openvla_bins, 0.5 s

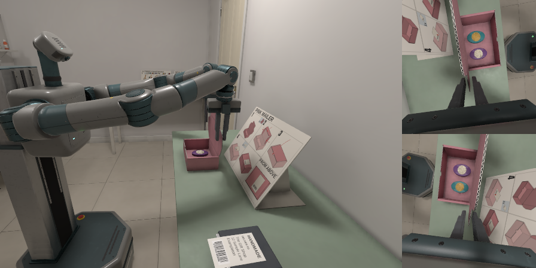R 84 14 865, -4 90 43, 99 -3 15, 20. L 45 -79 1110, -2 96 27, -99 2 -15, 20. Base. Camera 1303, 3 -94 -35

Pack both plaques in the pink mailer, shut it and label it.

128 129 128 128 128 128 19 128 128 128 128 128 128 21 128 128 128
